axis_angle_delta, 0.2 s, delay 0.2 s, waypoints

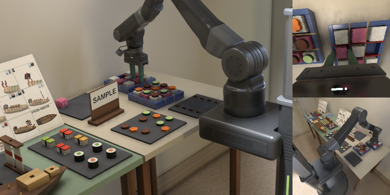R 690 -120 46, 0 0 -100, 100 -6 0, 40. Base. Camera -763 1358 800, 64 -67 -38, -74 -67 -6

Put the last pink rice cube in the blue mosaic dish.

position: 0.4 0.0 -0.1; rotation: -0.70 -0.71 0.07 0.4
base: 0.0 0.0 0.0
